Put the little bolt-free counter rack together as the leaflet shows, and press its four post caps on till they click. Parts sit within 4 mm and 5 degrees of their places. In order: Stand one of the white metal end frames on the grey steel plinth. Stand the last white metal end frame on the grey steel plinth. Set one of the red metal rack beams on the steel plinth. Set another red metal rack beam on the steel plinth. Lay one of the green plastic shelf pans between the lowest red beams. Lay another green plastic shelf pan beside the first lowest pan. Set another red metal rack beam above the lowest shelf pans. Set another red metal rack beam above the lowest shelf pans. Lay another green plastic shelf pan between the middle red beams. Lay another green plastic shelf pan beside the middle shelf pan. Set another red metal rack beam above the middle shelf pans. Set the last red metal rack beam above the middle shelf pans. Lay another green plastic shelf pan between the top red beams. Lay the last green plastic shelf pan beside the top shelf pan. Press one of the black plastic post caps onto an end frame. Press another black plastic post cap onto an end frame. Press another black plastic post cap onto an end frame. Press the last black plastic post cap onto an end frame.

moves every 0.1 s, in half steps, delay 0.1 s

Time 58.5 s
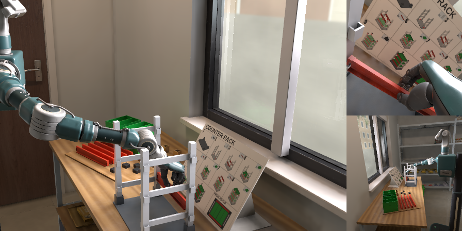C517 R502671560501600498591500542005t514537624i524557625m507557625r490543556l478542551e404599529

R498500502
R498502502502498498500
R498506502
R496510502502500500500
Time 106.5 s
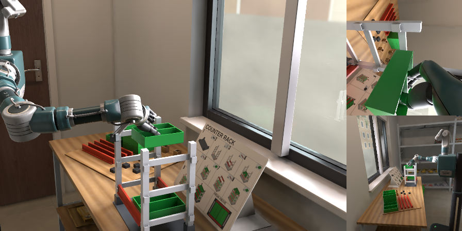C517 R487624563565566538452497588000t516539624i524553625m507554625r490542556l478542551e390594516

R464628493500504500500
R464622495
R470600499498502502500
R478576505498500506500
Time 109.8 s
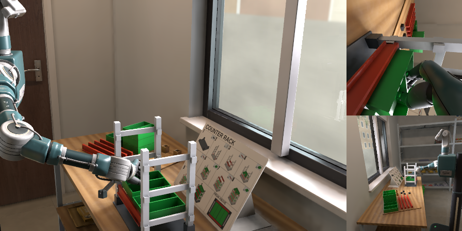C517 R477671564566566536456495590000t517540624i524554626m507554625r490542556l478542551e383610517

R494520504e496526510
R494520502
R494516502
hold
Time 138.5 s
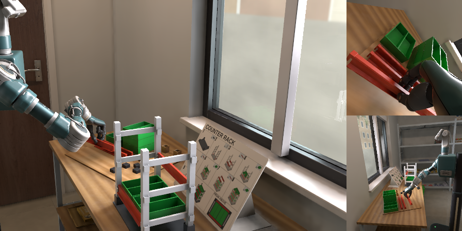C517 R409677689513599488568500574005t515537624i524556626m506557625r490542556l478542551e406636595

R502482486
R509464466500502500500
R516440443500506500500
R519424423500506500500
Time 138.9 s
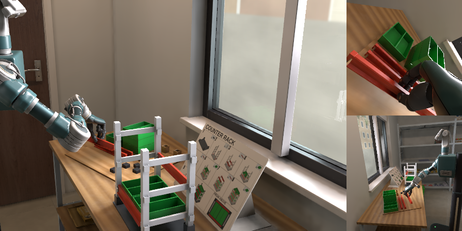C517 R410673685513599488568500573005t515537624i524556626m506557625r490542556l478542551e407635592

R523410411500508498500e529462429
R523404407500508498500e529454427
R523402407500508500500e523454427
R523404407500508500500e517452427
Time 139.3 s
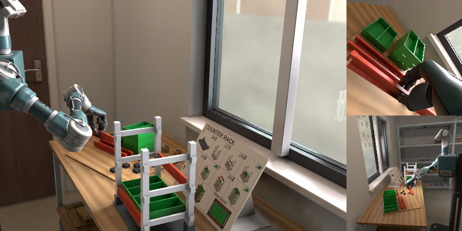C517 R415653665513599489572499569005t515537624i524556626m506557625r490542556l478542551e413626574

R523404407498508500500
R523402407498506500500
R523402407498506500500
R523404407500508500500e499436418
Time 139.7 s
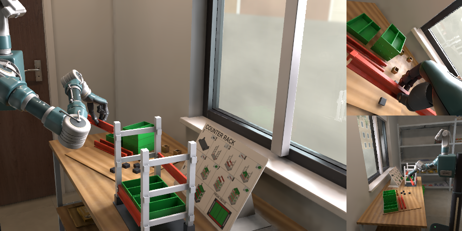C517 R420636648512599488575499566005t515537624i524556626m506557625r490542556l478542551e415618562

R523404407500508498500e493414406
R525406403500508498500e479414403
R526412399500508500500e461432403
R528424393500508500500e441448400
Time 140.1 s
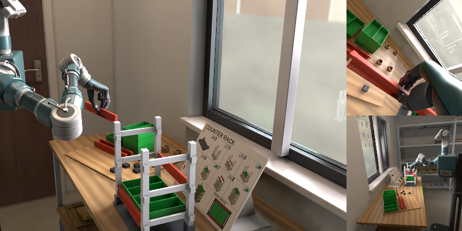C517 R427615625512599488579497561005t515537624i524556626m506557625r490542556l478542551e411600539

R530438385500510500500
R530452379500510500500
R530466375500510500500
R532478373500510498500
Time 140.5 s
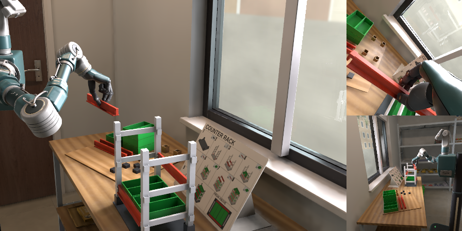C517 R434603601511599488583498556005t515537624i524556626m506557625r490542556l478542551e393591518

R533490371500510498500
R533498371500510498500
R533502371500510498500t502515495i498490496m500492496r500501500
R533504371500510498500
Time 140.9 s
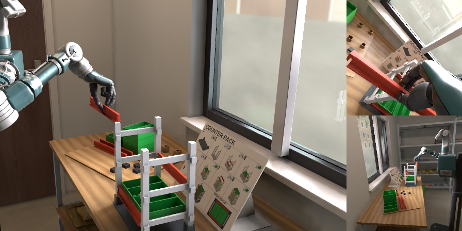C517 R440602577511599487586497550005t515537624i524556626m506557625r490542556l478542551e372582506

R533504371500510498500
R532506373500510498500
R530514387500510498500
R525532407500508498500
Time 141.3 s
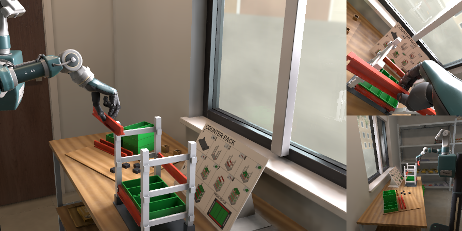C517 R448603549511599487590496544005t514536624i524555626m507557625r490543556l478542551e352568502

R520566445
R515598479500502500500
R512618500500502500500
R514622508
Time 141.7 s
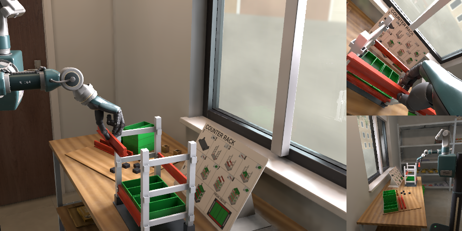C517 R453616536510599487591496541005t514536624i524555626m507557625r490543556l478542551e350565502

R516604513
R519580515500502500500
R523556515
R521540515
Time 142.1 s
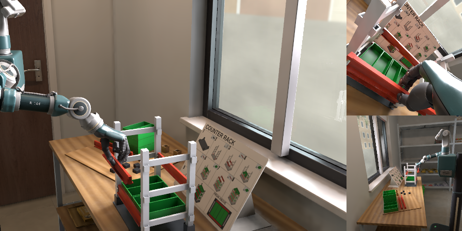C517 R457638537510599487592496540005t514536624i524555626m507557625r490543556l478542551e356571502

R512520510t503516495i498492497
R502506506
hold
hold
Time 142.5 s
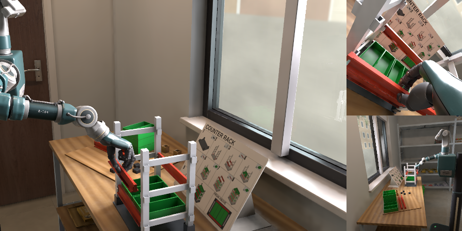C517 R460644539510599487592496539005t515536625i524556626m507557625r490543556l478542551e360575502

hold
hold
R498496502
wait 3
R506500506498506500500
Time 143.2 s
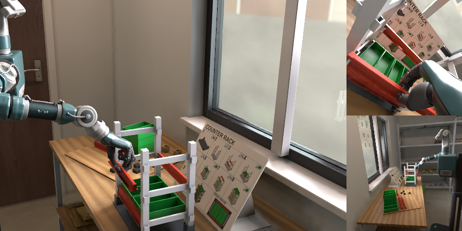C517 R460644539510599487592496539005t515536625i524556626m507557625r490543556l478542551e360575502

R514504510498512502500
R520506513498514502500
R518504511496512502500
R508500512
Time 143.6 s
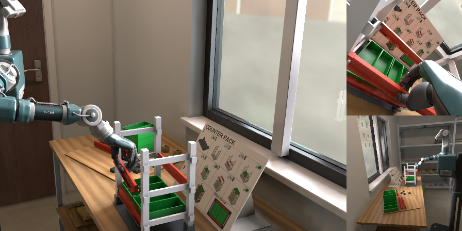C517 R463645540508599485595498532005t515536625i524556626m507557625r490543556l478542551e364579503

R499498516
R500496514500496500500
R504498512500492500500
R508498508500490500500
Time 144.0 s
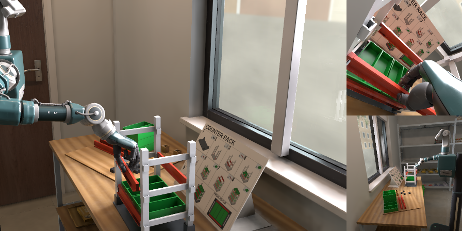C517 R464645543507598484595498532005t515536625i524556626m507557625r490543556l478542551e366581504

R508498506500490500500t504517494
R506498502500492500500
R502500498
R500500498
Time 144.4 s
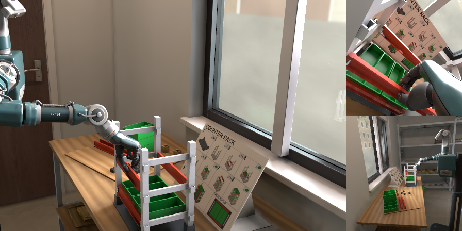C517 R466645543508598484592499538005t515536625i524556626m507557625r490543556l478542551e368583504

R498498500
hold
hold
R498500502
R498502500500500498500
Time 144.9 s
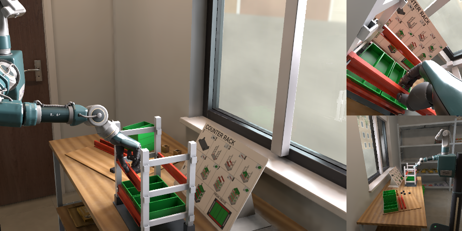C517 R466645543508599485592499538005t515536625i524556626m507557625r490543556l478542551e368583504

R498508502
R496510502
R496512504
R498514502
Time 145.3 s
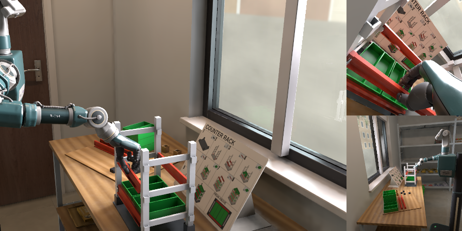C517 R466647543508598485592498538005t515536625i524556626m507557625r490543556l478542551e368583504

R498516502
R498516502
R496510502
hold
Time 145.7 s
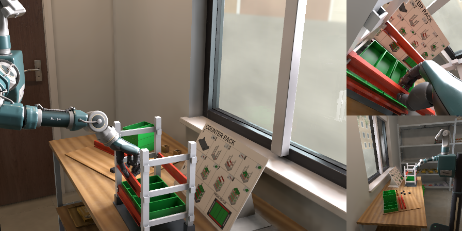C517 R467651543508598485592498538005t515536625i524556626m507557625r490543556l478542551e368584504

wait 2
R498502502t502508497i499496498m499496498
Rt500499500i500499500m500499500
Ri500501500m500501500
R498498502t500499500i500502500m500502500
R498478502t500499500i500503500m500503500
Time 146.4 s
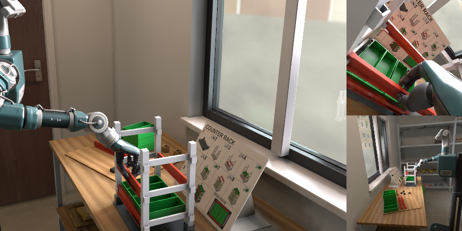C517 R467651543509598485592498538008t515534625i524557626m507558625r490543556l478542551e368584504

R498450504t500501500i500501500m501500500
R495422516498496498500t501496500i500505500m500504500r500499501l500499501
R495404530498490496500m500503500r500498504l500498504
R496394554498482492500t500497500m499503500r500499503l500499503
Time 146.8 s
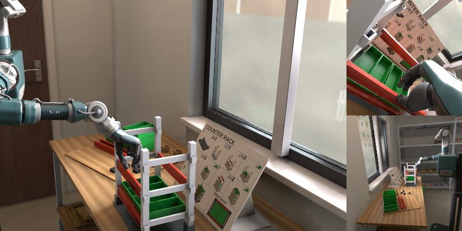C517 R466640544510598484592497540014t515532625i524561626m507561625r490542557l478541552e367582504

R495390574498474488500r500499507l501499505
R493390586498470488500i499500500l501499504
R493392590496468488500l501499504
R493404598496466486500r500500502
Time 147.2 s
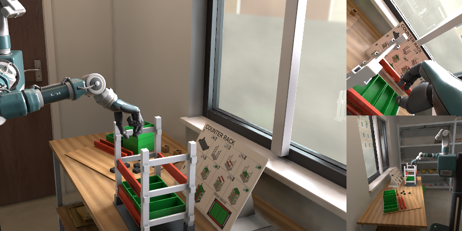C517 R466614562522597486580490559018t515530625i524563626m506563625r490540564l479539558e372584506

R492420610497462484500e559520526
R492448624497460484500r500500501l500500501e563522530
R491474634497456482500
R491508636497456482500
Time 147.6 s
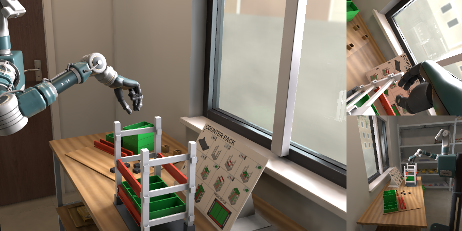C517 R465602587537593492559484579017t515530625i523563626m506563625r490540566l479539560e385589512

R491532632497458482500
R492550628497458482500
R492558626497458482500
R492562624497460484500
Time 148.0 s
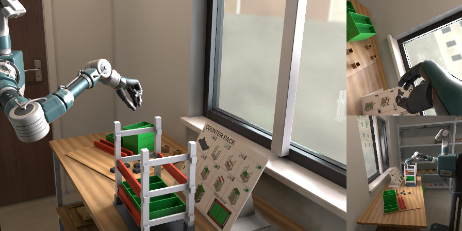C517 R464610611548588501533481592017t515531625i523563626m506563625r490540566l479539560e394596520

R492560624497460484500
R494560624497460482500
R494560624497460482500e542540567
R494560624497460482500
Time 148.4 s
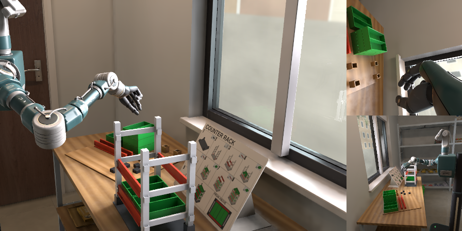C517 R463622637556582514503481598017t515531625i523563626m506563625r490540566l479539560e404607533

R492560624497460482500
R492560624497460484500
R494560624497460484500
R496560622497460482500
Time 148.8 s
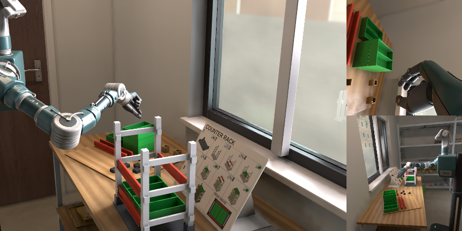C517 R462635663559576529472485595017t515531625i523563626m506563625r490540566l479539560e412614550

R496560622497460482500
R496560622499460484500
R496560622499460484500
R494556614497464484500
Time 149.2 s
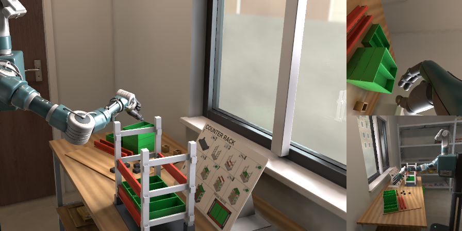C517 R461649692556568546442493581017t515531625i523563626m506563625r490540566l479539560e418620577

R494548602496468486500
R495536574498474490500
R496524548498482492500
R497512522
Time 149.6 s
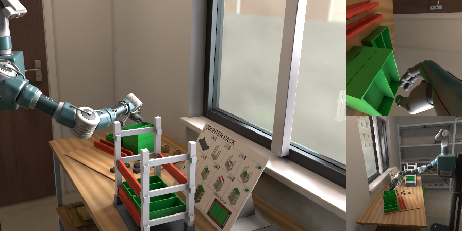C517 R460657709552565555428499569017t515531625i523563626m506563625r490540566l479539560e417621594

R498502508
hold
hold
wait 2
R496512500
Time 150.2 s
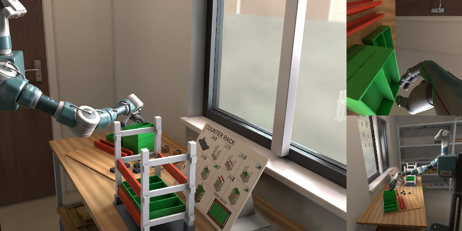C517 R461658710552565556427501568017t515531625i523563626m506563625r490540566l479539560e416622597

R496528500502500500500
R496540500
R498540500
R496536502
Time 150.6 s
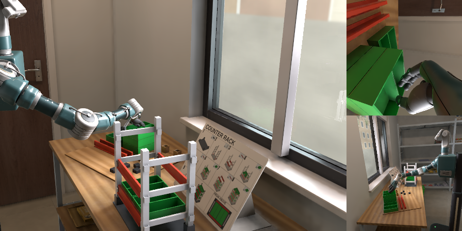C517 R460664710552564556426500568017t515531625i523563626m506563625r490540566l479539560e414624598

R498528502e492506508
R496516500
hold
hold
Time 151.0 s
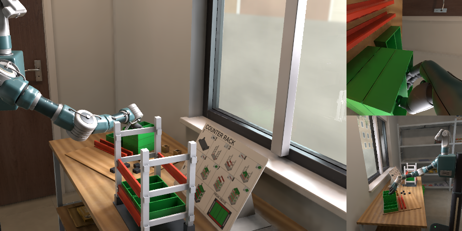C517 R460669710552564556427500568017t515531625i523563626m506563625r490540566l479539560e413626599

R498500500t500504500i500496500m500497500
Rt500506500i500494500m500495500
Rt500506500i500494500m500495500
Rt500506500i500494500m500495500
